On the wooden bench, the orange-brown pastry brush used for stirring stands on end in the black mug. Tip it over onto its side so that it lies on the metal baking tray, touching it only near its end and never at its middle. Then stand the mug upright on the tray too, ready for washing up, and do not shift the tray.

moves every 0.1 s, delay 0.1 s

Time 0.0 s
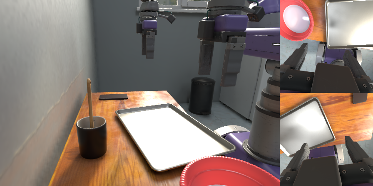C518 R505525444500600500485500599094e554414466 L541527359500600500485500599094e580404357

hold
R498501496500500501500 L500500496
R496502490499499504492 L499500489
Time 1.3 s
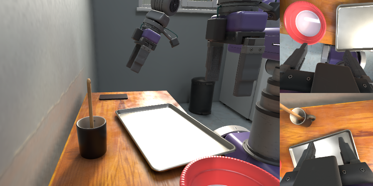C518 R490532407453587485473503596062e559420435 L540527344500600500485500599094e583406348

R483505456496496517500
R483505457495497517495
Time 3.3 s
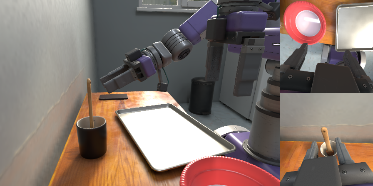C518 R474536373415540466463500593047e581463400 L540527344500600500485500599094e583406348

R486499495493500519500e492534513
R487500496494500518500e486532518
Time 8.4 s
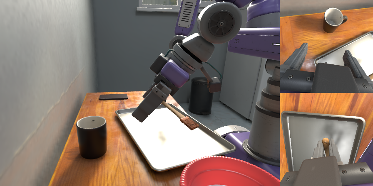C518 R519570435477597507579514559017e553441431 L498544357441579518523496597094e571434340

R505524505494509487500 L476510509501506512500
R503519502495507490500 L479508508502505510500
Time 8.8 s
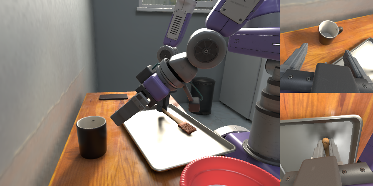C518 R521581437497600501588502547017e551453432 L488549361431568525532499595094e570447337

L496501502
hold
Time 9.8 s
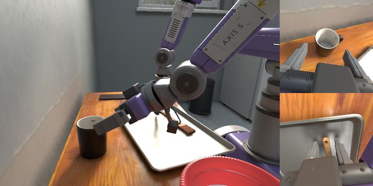C518 R521583437500600500589500545043e551455432 L476558365422555530535500594094e569465338

R500495500 L476518510
R500489500500500500508 L480514508
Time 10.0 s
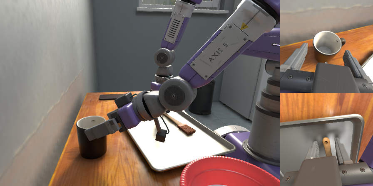C518 R521583437500600500589500545043e551455432 L471563367419551531535500594094e568475343

R500479503 L486508505500499501500
R502469507500500500519 L492504503500499501460
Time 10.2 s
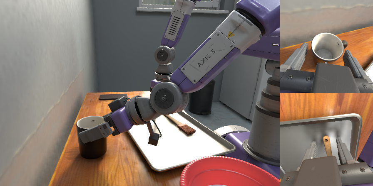C518 R521580437500600500589500545051e551453432 L467565369419550531535500593094e567481348

R502461511 L497502501500500500460
R503458515500500500523 L499500500500500500460
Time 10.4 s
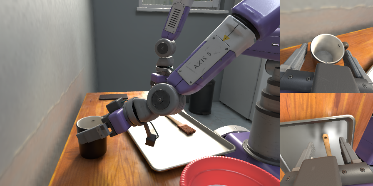C518 R522572439499600500589501545069e551447433 L465566369419550530535500594094e566483351

R504458517 L500500500
R504461516501500499510 L500500500500500500460
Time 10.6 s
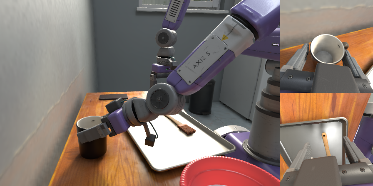C518 R522563443499600500589501545088e552438435 L465566370419550530535500594080e566484352

R502471511 L500500500500500500490
R501481508 L500500500500500500490
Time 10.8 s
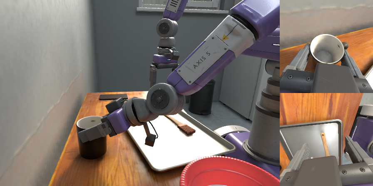C518 R523555446500600500589500545094e554430437 L465566370419550530535500594079e566484351

R501491504 L500500500500500500490
hold
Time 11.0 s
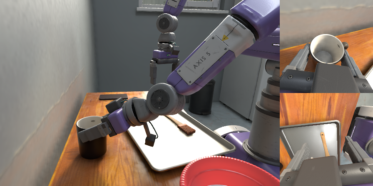C518 R523552447500600501589500545094e555426437 L465566370419550530535500594079e566484351

hold
hold
hold
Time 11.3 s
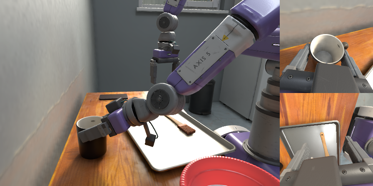C518 R523552447500600501589500545094e555426437 L465566370419550530535500594079e566484351

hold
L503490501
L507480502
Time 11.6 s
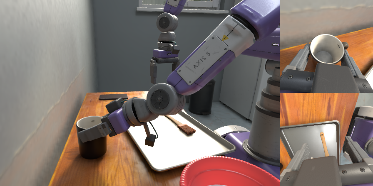C518 R523552447500600501589500545094e555426437 L465566370419550530535500594079e566484351

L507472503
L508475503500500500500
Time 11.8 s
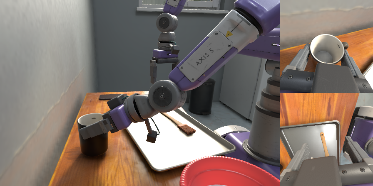C518 R523552447500600501589500545094e555426437 L467562370419550530535500594079e567479347

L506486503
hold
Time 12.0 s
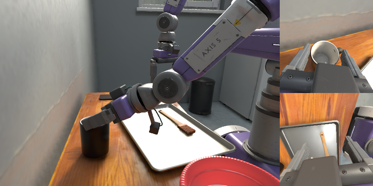C518 R523552447500600501589500545094e555426437 L468556371419550530535500594080e567473344

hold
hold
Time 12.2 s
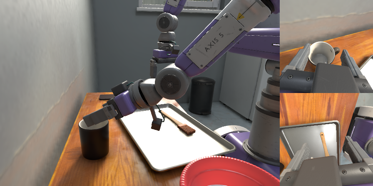C518 R523552447500600501589500545094e555426437 L469555371419550530535500594080e567471343

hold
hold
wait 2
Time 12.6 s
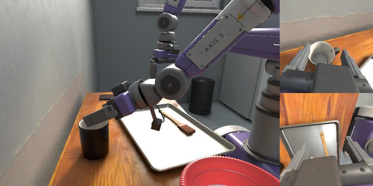C518 R523552447500600501589500545094e555426437 L469555371419550530535500594080e567471343

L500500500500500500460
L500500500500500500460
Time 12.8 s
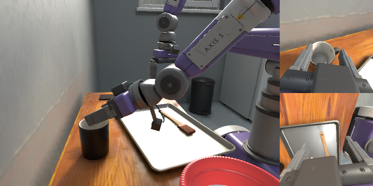C518 R523552447500600501589500545094e555426437 L469555371419550530535500594069e567472343

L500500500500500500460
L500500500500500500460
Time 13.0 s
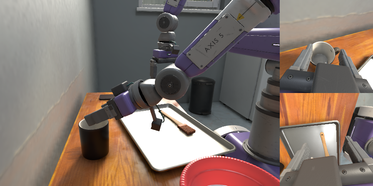C518 R523552447500600501589500545094e555426437 L469555371419550530535500594069e567472343

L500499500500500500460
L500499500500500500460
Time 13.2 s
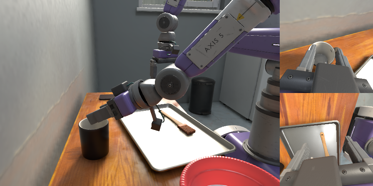C518 R523552447500600501589500545094e555426437 L469555371419550530535500594045e567472343

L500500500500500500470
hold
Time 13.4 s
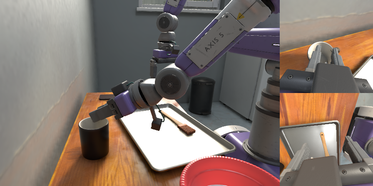C518 R523552447500600501589500545094e555426437 L469555371419550530535500594029e567471343

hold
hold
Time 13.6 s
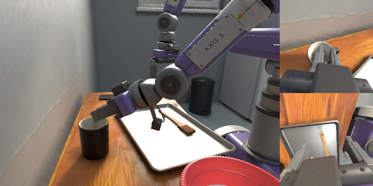C518 R523552447500600501589500545094e555426437 L469555371419550530535500594010e567471343

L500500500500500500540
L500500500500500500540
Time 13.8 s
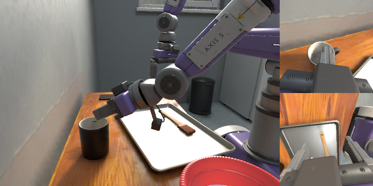C518 R523552447500600501589500545094e555426437 L469555371419550530535500594000e567471343

L500500500500500500540
L500500500500500500540
L500500500500500500540
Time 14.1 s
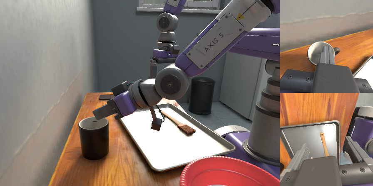C518 R523552447500600501589500545094e555426437 L469555371419550530535500594003e567471343

L500500500500500500540
L500500500500500500540
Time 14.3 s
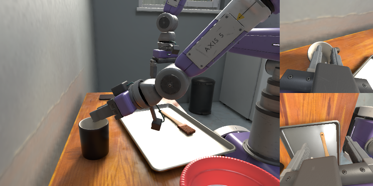C518 R523552447500600501589500545094e555426437 L469555371419550530535500594032e567471343

L500500500500500500540
L500500500500500500540
